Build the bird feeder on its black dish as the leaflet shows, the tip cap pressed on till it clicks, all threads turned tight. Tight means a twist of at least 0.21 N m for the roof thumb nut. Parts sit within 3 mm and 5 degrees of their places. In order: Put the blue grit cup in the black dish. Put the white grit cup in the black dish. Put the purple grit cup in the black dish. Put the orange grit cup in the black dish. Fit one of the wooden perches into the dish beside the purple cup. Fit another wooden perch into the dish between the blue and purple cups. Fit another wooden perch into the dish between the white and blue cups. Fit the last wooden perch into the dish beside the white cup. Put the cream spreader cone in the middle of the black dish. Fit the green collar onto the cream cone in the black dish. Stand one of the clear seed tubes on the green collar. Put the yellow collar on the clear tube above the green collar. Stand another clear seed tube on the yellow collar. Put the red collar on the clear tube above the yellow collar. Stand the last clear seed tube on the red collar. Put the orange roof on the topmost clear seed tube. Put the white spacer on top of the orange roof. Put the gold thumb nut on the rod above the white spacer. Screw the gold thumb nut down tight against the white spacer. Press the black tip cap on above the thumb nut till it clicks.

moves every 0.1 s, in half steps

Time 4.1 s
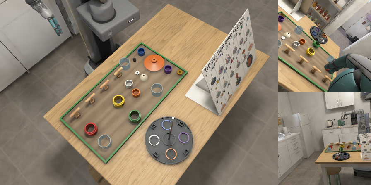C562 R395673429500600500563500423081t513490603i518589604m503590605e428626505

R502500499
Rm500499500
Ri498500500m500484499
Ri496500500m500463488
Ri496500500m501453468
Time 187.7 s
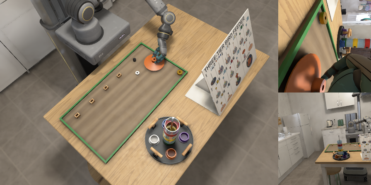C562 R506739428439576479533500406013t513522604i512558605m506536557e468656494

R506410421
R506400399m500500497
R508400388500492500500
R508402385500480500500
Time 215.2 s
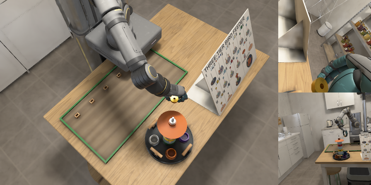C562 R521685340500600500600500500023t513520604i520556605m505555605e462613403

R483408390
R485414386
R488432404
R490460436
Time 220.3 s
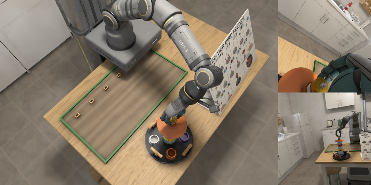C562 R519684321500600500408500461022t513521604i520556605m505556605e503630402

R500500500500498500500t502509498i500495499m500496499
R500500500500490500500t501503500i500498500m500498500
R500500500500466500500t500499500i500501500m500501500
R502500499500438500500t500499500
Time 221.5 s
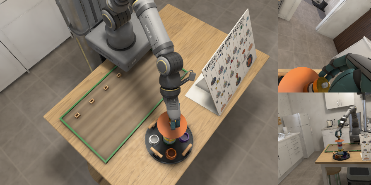C562 R519684321500600501512501401034t513516605i520562606m505563606e483611413

R499496498499400498500
R498496497499400498500
R498498497499394498500
R499496496501388497500
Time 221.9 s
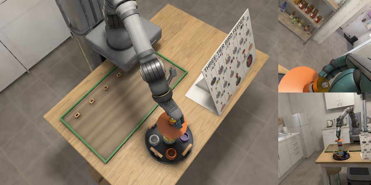C562 R519685322498600500563502422034t513516605i520563606m505563606e473611409

R501496497501380494500e435542423
R502494496501378494500
R501494497501382494500
R498496497502390496500
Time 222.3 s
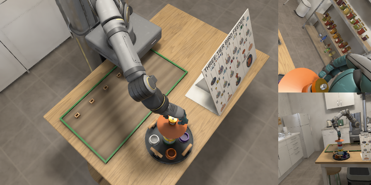C562 R519684321499600500597501477034t513516605i520563606m505563606e465618397

R499498498502396496500
R497500499503406498500
R497502499502432499500
hold
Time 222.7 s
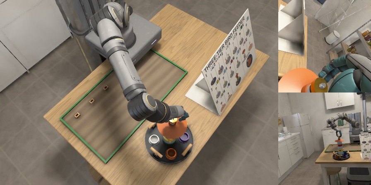C562 R519684321500600500597500524034t513516605i520563606m505563606e465630385

hold
hold
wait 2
R500498500500504500500t500506500i500494500m500494500
R500498500500506500500t500511500i500489500m500489500
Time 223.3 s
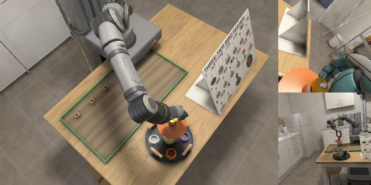C562 R519684321500600500596500527032t513517605i520561606m505562606e466632383

R500498500500508500500t500505499i500497499m500497499
R503498501500510500500t500507498i499498499m500499498
R502500499500510500500t501511497i499497499m500498498
R503498501500516500500t501510498
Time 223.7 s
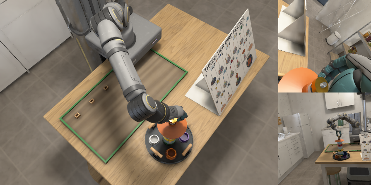C562 R519684321500600500597500522024t513521604i520557605m505558604e465630384

R503498501500540500500t501511498i500495499m500496499
R503498501500570500500m500495499
R503498501500596500500
R500498500500612500500t501512497i499496499m500497499
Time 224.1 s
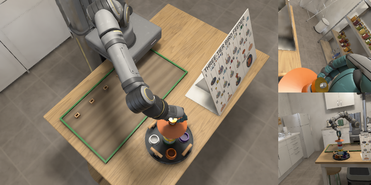C562 R519684321500600501600500492023t512521605i521556605m506556605e464623391

R500500500499616498500
R500500500499614498500
R500500500497608499500
R502500499498600501500
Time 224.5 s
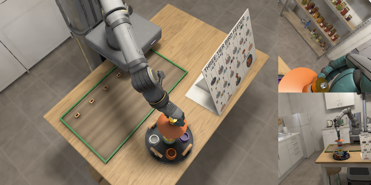C562 R519684321500600501576501435022t511522604i520556605m506557605e468613404

R502498499500594500500
R502498499500590500500t503511498m499495499
R502498499499590498500
R501498497497592499500
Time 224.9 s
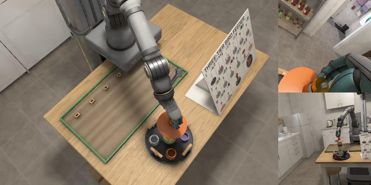C562 R519684321501600501535501406022t512522604i520556605m505557605e476610411

R501498497498594501500
R501498497497600502500
R501498497498610504500
R501498497498620504500
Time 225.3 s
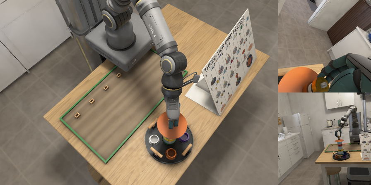C562 R519684321501600501483501402022t512522605i520557605m505557605e487612414

R499498498498624504500
R499498498498620504500
R500498500498616504500
R500500500499606503500
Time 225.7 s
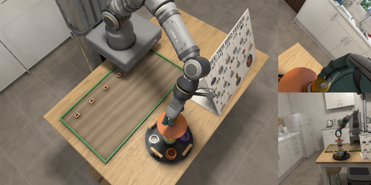C562 R519684321501600500426501433022t513521605i520556605m505557605e499622408

R500500500498576501500
hold
hold
hold
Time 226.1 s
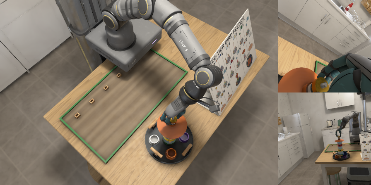C562 R519684321501600499408500460022t512522605i520556605m505557605e503630403

R500498500501502502500
hold
hold
hold
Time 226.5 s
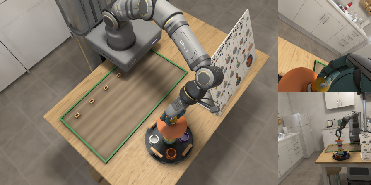C562 R519684321500600500408500461022t513522605i520556605m505557605e504630402

R500500500500498500500t501506499i499497500m500498500
R500500500500490500500t500499500i500499500m500499500
R499498498500466500500i500501500m500501500
R499498498500438500500t500498500i500502500m500502500
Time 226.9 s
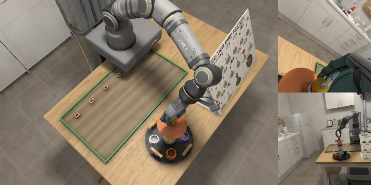C562 R519684321500600500412500452025t512520605i520557606m505558605e503629403

R500500500500416500500t500498500i500503500m500503500
R498500501500402500500t500498500i500503500m500503500
R498500501500390500500t500496500i500504500m500503500
R498500501500382500500t500497500
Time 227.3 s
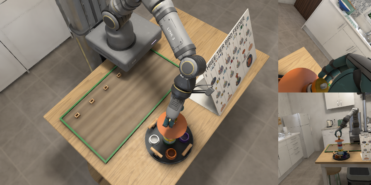C562 R519684321500600500449500414032t513516605i520562606m505562606e496618411

R501500502500380500500
R501498502499382498500
R500498500499390498500t500500499
R499496498499396498500
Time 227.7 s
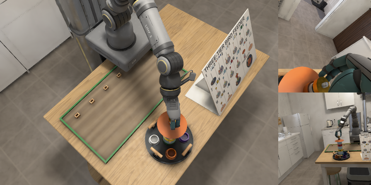C562 R519685321500600501511501401034t513516605i520563606m505562606e483611414

R498496497499400498500
R498496497499400498500
R499496496501394497500
R501496497501388497500
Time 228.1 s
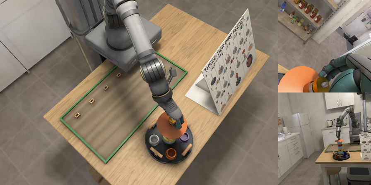C562 R519685322498600500562502422034t513516604i520563606m505562606e473611409

R502496496501380494500e435542423
R502494496501378494500
R501494497501382494500
R499496498502388496500
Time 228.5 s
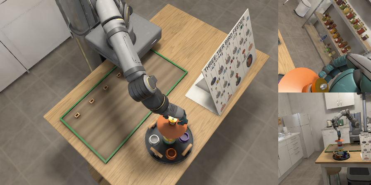C562 R519684321499600500597501476034t513516604i520563606m505562606e465618397

R497498499502396496500
R497500499503406498500
R497500499502432499500
hold
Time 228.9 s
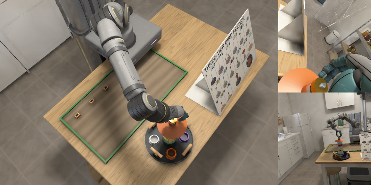C562 R519684321500600500597500524034t513516604i520563606m505562606e465630385

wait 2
R500500500
hold
R500500500500502500500t500505501i500494500m501494500
R502500499500504500500t500511501m501489500
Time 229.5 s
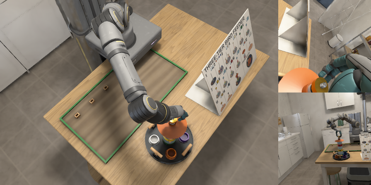C562 R519684321500600500596500527032t513516604i520561606m505561606e466632383

R502500499500508500500i500494500m500494500
R500500500500508500500t500503500i500493500m500499500
R500500500500510500500t500504498i500497499m499496498
R500500500500512500500t501509497i499497498m500493497
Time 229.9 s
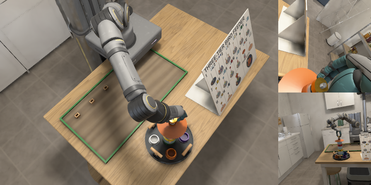C562 R519684321500600500597500524024t512520605i521556606m506557606e466631384

R500500500500528500500t501512496i499496498m500493497
R500498500500556500500t501510498i499497499m500494498
R500498500500584500500
R500498500500604500500
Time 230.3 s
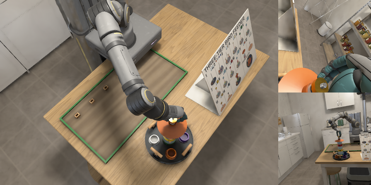C562 R519684321500600500600500499023t512520605i520556605m506556605e464624390

R500498500500614500500
R500498500500616500500
R499498498499610498500t502511497i499496499
R499500498497602499500t502512497m499493498
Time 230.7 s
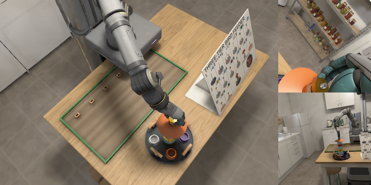C562 R519684321500600501580501441023t512521605i520556605m506556606e467614402

R500500500497596499500t502513497i499495499
R500498500498592501500
R500498500500590500500t501512497
R500498500500590500500
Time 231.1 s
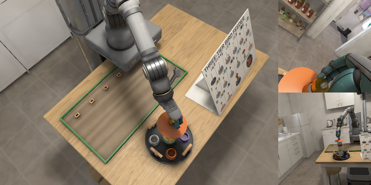C562 R519684321500600501540501408022t513522604i520557605m505557606e475610411

R500498500498592501500
R502498499498596501500
R500498500499604503500
R499498498499614503500
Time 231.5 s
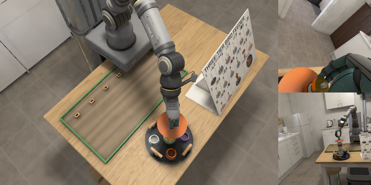C562 R519684321502600501490501401022t513522604i520557605m505557606e485612414

R500498500498622504500
R500498500498622504500
R500498500498618504500
R500498500499612503500
